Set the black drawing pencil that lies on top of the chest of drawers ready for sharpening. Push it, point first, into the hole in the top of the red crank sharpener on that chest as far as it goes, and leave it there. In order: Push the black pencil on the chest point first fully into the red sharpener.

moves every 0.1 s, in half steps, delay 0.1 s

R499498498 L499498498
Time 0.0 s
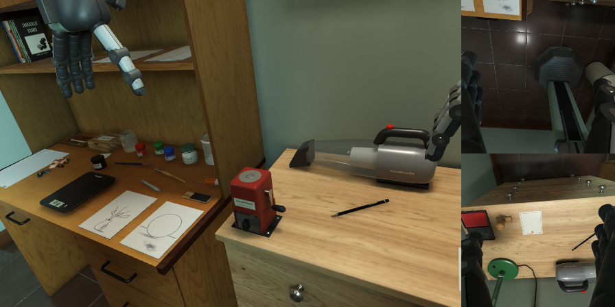C528 R570549319499600499415500552126t500425645i523574647m500574647r477574647e559464246 L447527373501600500585499448126t500576645i523426647m500426647r477426647e385449330

Li500498499r500498499
Li500490495r500490495
Li500486493r500486493
Li500480489r500480489
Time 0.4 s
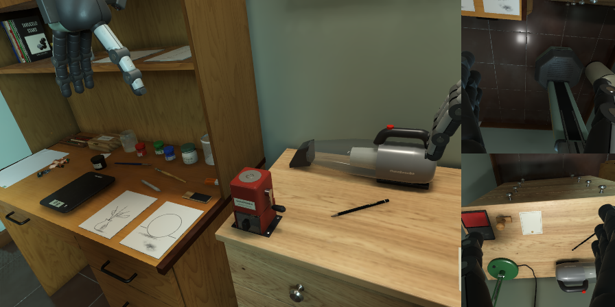C528 R570548319499600499415500552126t500425645i523574647m500574647r477574647e559464246 L447526373501600500585499448126t500576645i523421644m500426647r477421644e385449330

L499498496i500484491r500484491
Li500487491r500487491
Li500491492r500491492
hold
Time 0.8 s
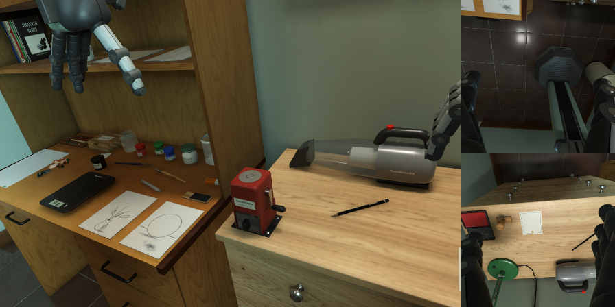C528 R570548319499600499415500552126t500425645i523574647m500574647r477574647e559464246 L447526373501600500585499448126t500576645i523402633m500426647r477402633e385449330

hold
L513504500503502498500t500496500m500504500
L535510506506508495500t500493500m500507500
L559518510508512491500t500490500i500499500m500510500r500499500
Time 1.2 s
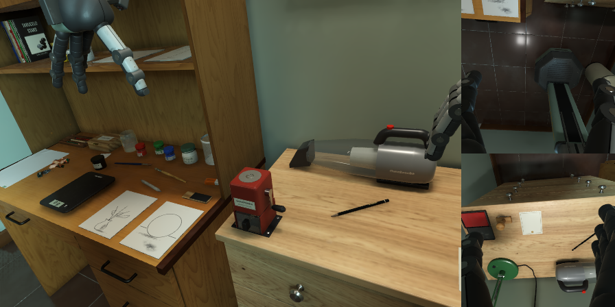C528 R570548319499600499415500552126t500425645i523574647m500574647r477574647e559464246 L451528374502600502584499445125t500572645i523398629m500430647r477398629e386449331

L579526515511514489500t500489500m500511500
L592530518514518489500t500490500m500511500
L599530517517518487500t500492500m500511500
L605530518518520484500t500494500m500511500e552536525
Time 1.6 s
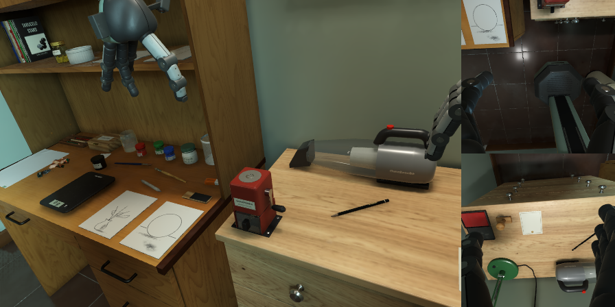C528 R570549319499600499415500552126t500425645i523574647m500574647r477574647e559464246 L468533378510599510577498437103t500562646i523397629m500441647r477397629e393452334

L602530517518520484500t500495500m500511500e552540525
R498498497 L602532517518518484500t500494499m500511498
L602532515519518483500t500493499m500511493
L602532515519520483500t500492499m500511489
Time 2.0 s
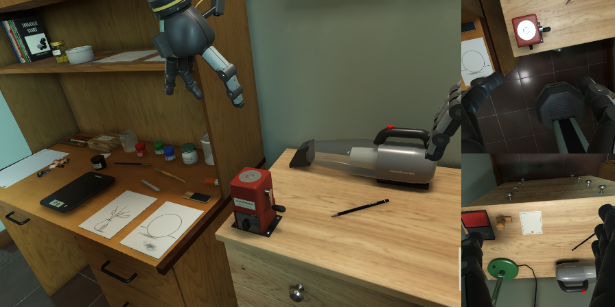C528 R570548319499600499415500552126t500425645i523574647m500574647r477574647e559464246 L491540382523595520567499426084t500556645i523397629m500455646r477397629e405459338

L601532516519522483500t500491500m500511487
L599532517521522481500t500491497m500510490
L601534516521522479500t500491494m500504494
L602534515522524476500t500491491m500503497
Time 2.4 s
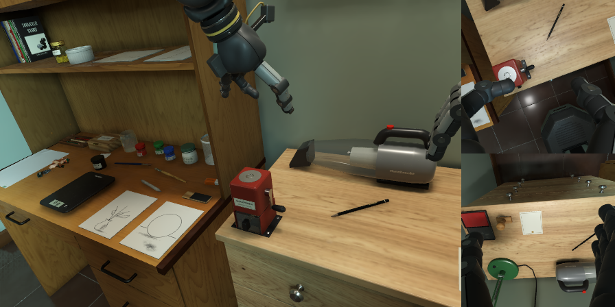C528 R570549319499600499415500552126t500425645i523574647m500574647r477574647e559464246 L515548386539588528554503416060t500546644i523397629m500469632r477397629e416466340

L601534516522526476500t500491488
L592532515522524476500t500490488
L587532511522522476500t500492496m500504499
L567524509519516478500t500493502i500503502m500514495r500503502
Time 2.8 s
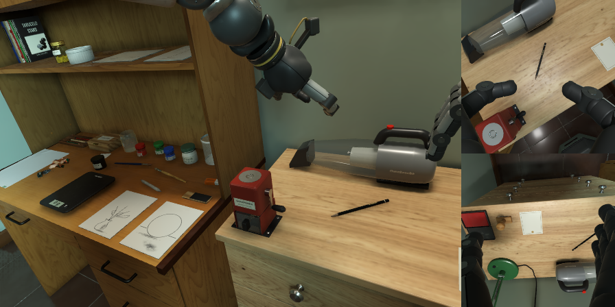C528 R570549319499600499415500552126t500425645i523574647m500574647r477574647e559464246 L537555390558575532539509408046t500534631i523397629m500470630r477397629e426478342

L549518505515512483500t500503502i500501500m500500501r500501500
L528508504510508490500t500500497i500500499m500497501r500500499
L508502501t500500497i500498498r500498498
Lt500499497
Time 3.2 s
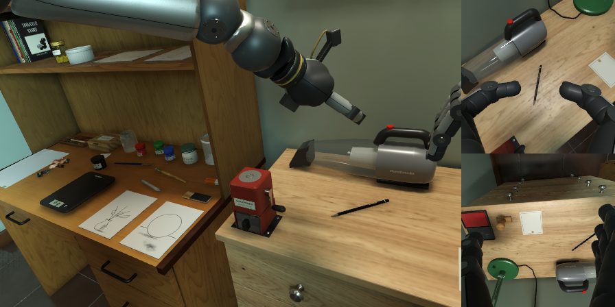C528 R571549319499600499415500552126t500425645i523574647m500574647r477574647e559464246 L548559391567566533532514406042t500532631i523399630m500473630r477399630e431486343

L496498498i500499500r500499500
hold
hold
hold
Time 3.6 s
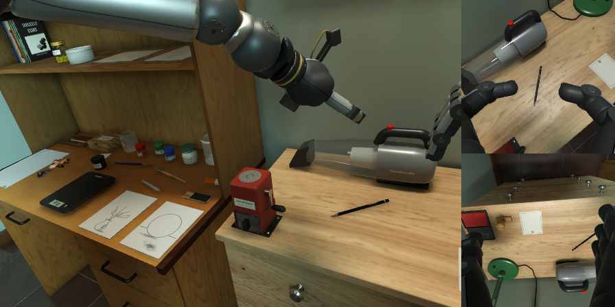C528 R570548319499600499415500552126t500425645i523574647m500574647r477574647e559464246 L548559391568566533532514406043t500531629i523397629m500471630r477397629e431486343

L493496498
hold
L496496498
hold
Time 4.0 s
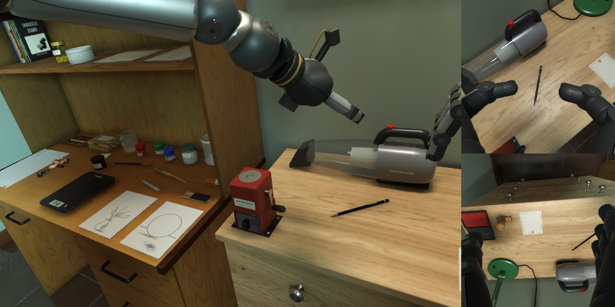C528 R570549319499600499415500552126t500425645i523574647m500574647r477574647e559464246 L547558391568566533532514406043t500531629i523397629m500471630r477397629e430486343

hold
R498500497
R498504497 L497504500
R496514498e496518508 L497514500e504522499
R497524500e496532508 L496524498e504534499
R497534500e496542508 L496534498e504542499
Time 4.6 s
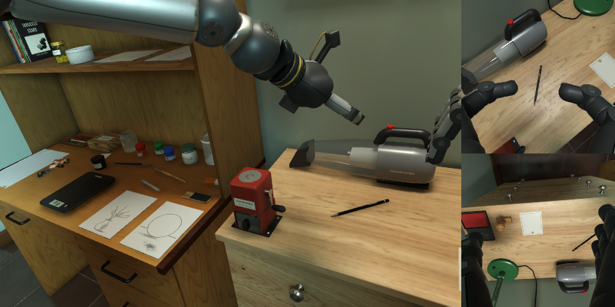C528 R570550319499600499415500552126t500425645i523574647m500574647r477574647e559465246 L547560391568566533532514406043t500531629i523397629m500471630r477397629e430487343

R499540498e498544507 L499540498e506546498
R498550497e500548507 L499550498e507552500
R498546497e499546508 L497546500e506550501
R497536500e496542508 L497536500e504544499
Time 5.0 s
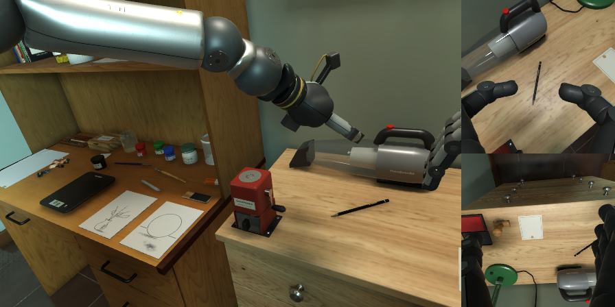C528 R570560319499600499415500552126t500425645i523574647m500574647r477574647e559474246 L547570391568566533532514406043t500531629i523397629m500471630r477397629e431497343

R496534498e496542508 L496534498e504544499
R496538498e498544507 L498538497e504546499
R497536500e496542508 L498538497e504544499
R499534498e496542508 L499536498e504544499
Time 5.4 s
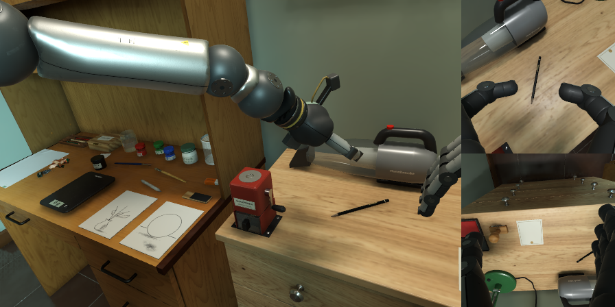C528 R570569319499600499415500552126t500425645i523574647m500574647r477574647e559483246 L547579391568566533532514406043t500531629i523397629m500471630r477397629e431505343

R498536497e498544507 L497536500e504544499
R496536498e498542507 L496536498e504544499
R496536498e496540508 L498534497e504542499
R497534500e496540508 L497534500e504542499
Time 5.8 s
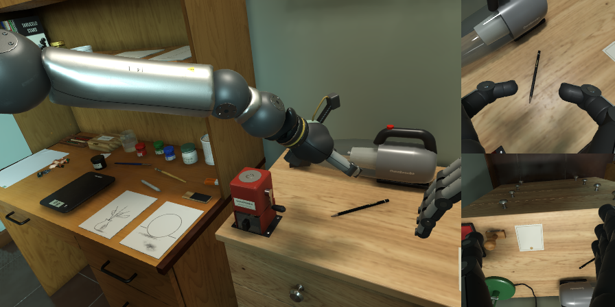C528 R570577319499600499415500552126t500425645i523574647m500574647r477574647e559492246 L547587391568566533532514406043t500531629i523397629m500471630r477397629e431514343

R499534498e496540508 L497534500e504542499
R499536498e496542508 L497536500e504544499
R497536500e498542507 L499536498e504544499
R496534498e498540507 L498534497e504542499
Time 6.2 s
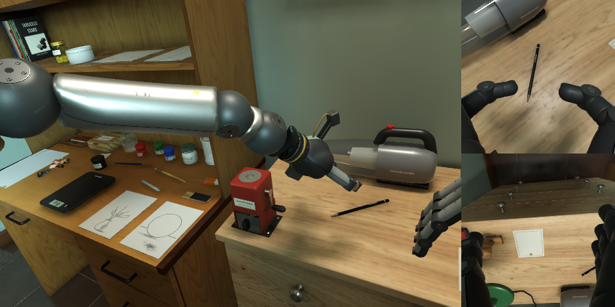C528 R570587319499600499415500552126t500425645i523574647m500574647r477574647e559502246 L547597391568566533532514406043t500531629i523397629m500471630r477397629e431524343

R498534497e498540507 L498534497e504542499
R498532497e496538508 L497532500e504540499
R497534500e496540508 L497534500e504542499
R497534500e496540508 L497532500e504542499
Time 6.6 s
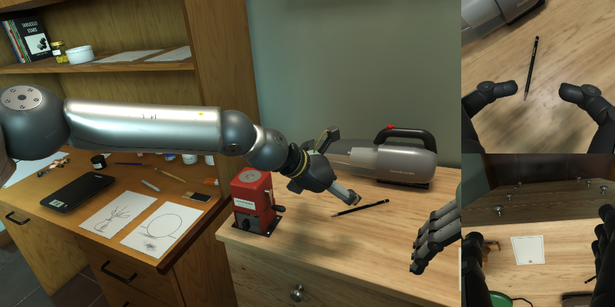C528 R570594319499600499415500552126t500425645i523574647m500574647r477574647e559508246 L547604391568566533532514406043t500531629i523397629m500471630r477397629e431530343

R499536498e498540507 L497534500e504542499
R498532497e496538505 L499532498e504540499
R498524497e493534508 L498524497e503536498
R497512500e493524508 L498512497e503524498
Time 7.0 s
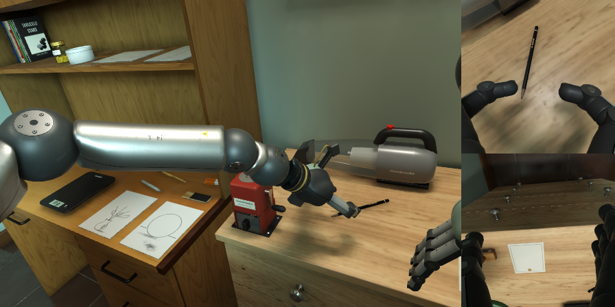C528 R570602319499600499415500552126t500425645i523574647m500574647r477574647e559516246 L547612391568566533532514406043t500531629i523397629m500471630r477397629e431538343

R497502500
hold
hold
hold
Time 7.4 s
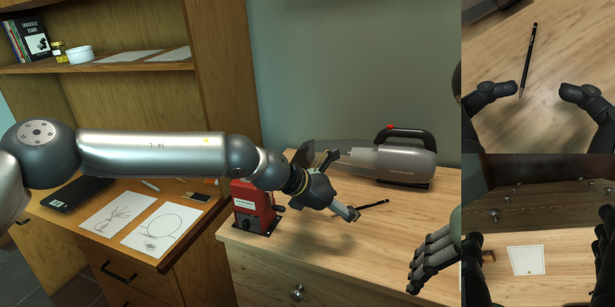C528 R570603319499600499415500552126t500425645i523574647m500574647r477574647e559519246 L547613391568566533532514406043t500531629i523397629m500471630r477397629e430541343

L497500500
L502502503t500496500m500502500
L517506515500498497500t500494500m500506500
L532512526502498496500m500509500
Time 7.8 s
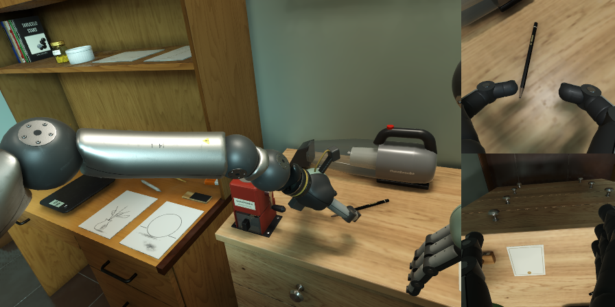C528 R570603319499600499415500552126t500425645i523574647m500574647r477574647e559519246 L548614392568566533532514406042t500531629i523397629m500471630r477397629e431541343

R499500498 L543518533504496495500m500505500
L548524536504494495500t500497500m500505500
L546530537504494495500m500504500
L541534534504496495500t500497500
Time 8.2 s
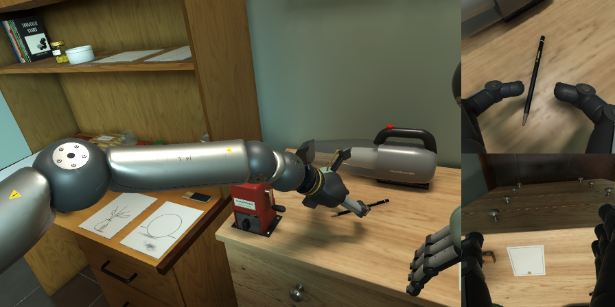C528 R570604319499600499415500552126t500425645i523574647m500574647r477574647e559519246 L557617399569563536536514408030t500526629i523397629m500478630r477397629e442551339

L527536522502496496500t500496499
L513534510t500496499
L501526502t500499499m500503499
L496520498t500501500m500500501
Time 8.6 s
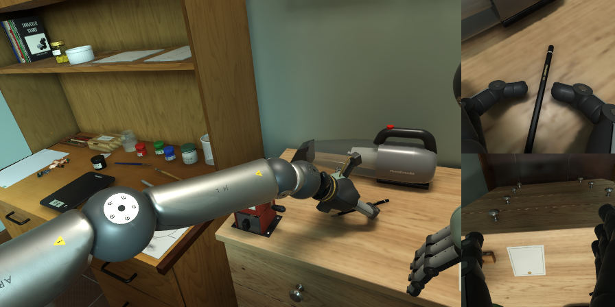C528 R570604319499600499415500552126t500425645i523574647m500574647r477574647e559519246 L564626405569561539538515409023t500522629i523397629m500482630r477397629e455568329

L493514498t500498500
L494512495t500497499i500501501m500504498r500501501
L494512495500500500500t500498501i500500499m500499500r500500499
Lr500501501
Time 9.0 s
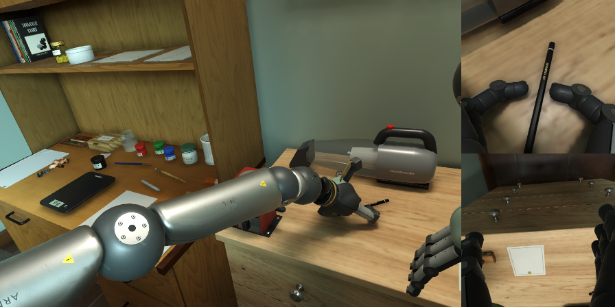C528 R570603319499600499415500552126t500425645i523574647m500574647r477574647e559519246 L565628405570560539538515409021t500521628i523398629m500482631r477397629e456570327

Lt500500502i500499499r500502501
Li500496497r500502502
Lt500500502i500496496r500501500
L490506497i500498498r500499499
